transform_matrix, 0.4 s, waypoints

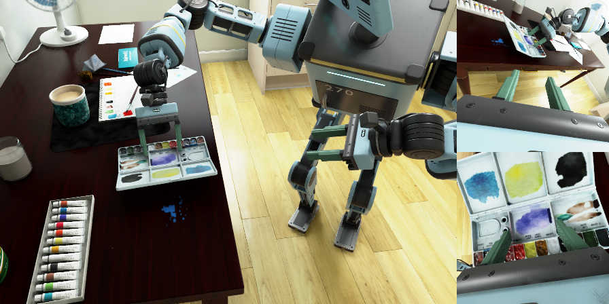R 639 -395 796, 45 41 -80, 67 -74 -1, 82. L 602 7 944, 5 -91 -41, -95 -17 27, 50. Camera 1241 142 1452, -67 -37 -65, -48 88 0
right matrix: 0.595 0.667 0.448 0.639 0.529 -0.745 0.407 -0.395 0.605 -0.005 -0.796 0.796; gripper: 0.082
left matrix: 0.314 -0.948 0.046 0.602 -0.372 -0.168 -0.913 0.007 0.873 0.269 -0.406 0.944; gripper: 0.050

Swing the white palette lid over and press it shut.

right matrix: 0.568 0.706 0.423 0.720 0.560 -0.709 0.429 -0.290 0.602 -0.007 -0.798 0.790; gripper: 0.075
left matrix: 0.616 -0.740 0.271 0.694 -0.269 -0.521 -0.810 -0.021 0.741 0.426 -0.520 0.849
